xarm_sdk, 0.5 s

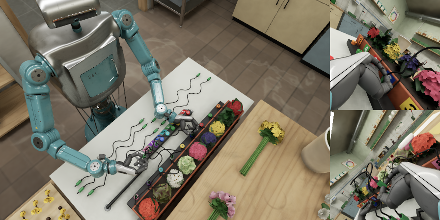R 585 -136 1013, 9 100 3, 99 -9 -5, 1, tips 19 35 106, 18 57 109, 6 45 63. L 671 147 921, 92 -33 -21, -34 -94 -2, 0, tips 19 -36 106, 20 -53 107, 6 -45 63. Base. Camera 808 -325 1945, -30 40 -87, 74 67 5
right.set_servo_cartesian([585.4, -135.9, 1012.6, -57.3, -86.4, -37.6])
right.set_gripper_position(6)
right.move_thumb(19.0, 35.1, 106.4)
right.move_index(18.3, 56.9, 108.7)
right.move_middle(6.4, 44.6, 62.5)
left.set_servo_cartesian([670.5, 146.7, 920.8, -175.3, -78.0, -24.2])
left.set_gripper_position(0)
left.move_thumb(19.5, -36.4, 106.1)
left.move_index(19.6, -53.0, 107.0)
left.move_middle(6.3, -44.5, 63.3)
base.move(0.0, 0.0, 0.0)

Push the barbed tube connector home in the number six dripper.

right.set_servo_cartesian([587.5, -135.8, 1011.5, -58.6, -86.3, -36.3])
right.set_gripper_position(0)
right.move_thumb(20.3, 52.7, 96.2)
right.move_index(22.3, 40.1, 97.7)
right.move_middle(6.4, 44.1, 63.1)
left.set_servo_cartesian([670.4, 146.6, 925.4, -178.5, -77.1, -21.3])
left.set_gripper_position(4)
left.move_thumb(21.4, -61.2, 88.0)
left.move_index(24.5, -30.1, 88.9)
left.move_middle(6.3, -44.6, 63.2)
